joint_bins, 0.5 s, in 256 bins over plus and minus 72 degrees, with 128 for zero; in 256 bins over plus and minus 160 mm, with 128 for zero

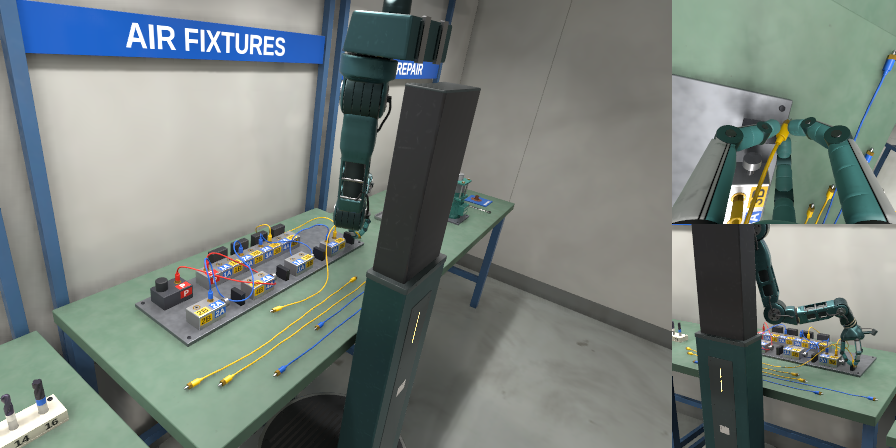R joints 63 6 96 16 -72 125, 252 -364 59, -20 -20 -96, -95 27 14, 12, tips 0 -14 152, 12 7 151, -12 7 152. Torso joints 792. Base. Camera -463 875 730, 50 -76 -41, -80 -59 12

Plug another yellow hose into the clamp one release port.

128 128 128 128 128 128 1 128 132 126 122 124 124 134 125 124 128 128 128 128
